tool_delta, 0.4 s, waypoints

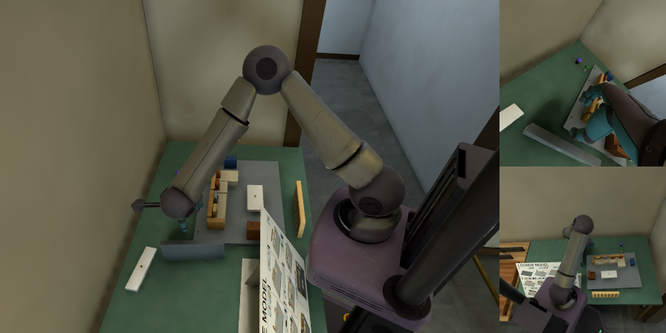R -159 765 588, 3 100 1, -6 -1 100, 56, tips 15 11 124, 24 83 125, 6 82 125, -10 40 66, -22 40 59. Base. Camera 889, 3 68 73, 100 -4 0

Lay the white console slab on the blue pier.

R561464504499501444501t500500500i500500500m500500500r500500500l500500500 B500500500
